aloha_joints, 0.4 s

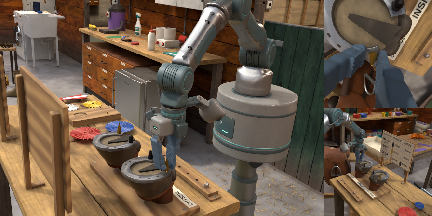R joints -34 54 70 0 55 -73, 602 384 139, 0 0 -100, -96 -29 0, 22. Torso joints 341. Base. Camera 1004 1180 622, -40 -85 -34, -91 40 5
[-0.593, 0.950, 1.224, -0.005, 0.960, -1.272, 0.24, 0.341, 0.000, 0.000, 0.000]

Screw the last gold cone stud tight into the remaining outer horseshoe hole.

[-0.580, 0.957, 1.212, -0.007, 0.968, -2.255, 0.24, 0.341, 0.000, 0.000, 0.000]
